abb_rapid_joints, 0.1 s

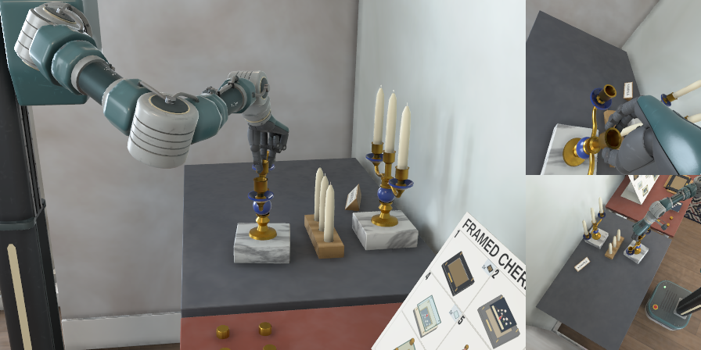R joints 62 48 -75 116 67 -56 7, 470 -35 223, -1 -1 -100, 51 86 -2, 23, tips 12 27 124, 24 65 125, 6 65 125, -10 42 56, -22 42 51. Torso joints 826. Base. Camera 341 -1331 671, 9 93 -34, 99 -10 -1
MoveAbsJ [61.7,48.5,-75.1,115.7,66.6,-56.0,6.6], vmax, fine, tool0;
g_MoveTo 23.0;
Set_thumb [12.1,26.9,124.3];
Set_index [24.2,64.6,125.2];
Set_middle [6.3,65.2,124.8];
Set_ring [-10.1,42.4,56.1];
Set_little [-21.8,41.7,51.3];
Set_torso [826.0];
Set_base [0.0,0.0,0.0];

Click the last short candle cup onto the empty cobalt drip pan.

MoveAbsJ [56.3,46.3,-70.9,121.3,47.5,-66.0,34.4], vmax, fine, tool0;
g_MoveTo 8.0;
Set_thumb [19.8,57.1,113.3];
Set_index [21.7,50.5,120.5];
Set_middle [6.1,53.3,120.1];
Set_ring [-10.5,42.1,56.4];
Set_little [-21.2,40.9,51.9];
Set_torso [826.8];
Set_base [0.1,0.1,0.0];
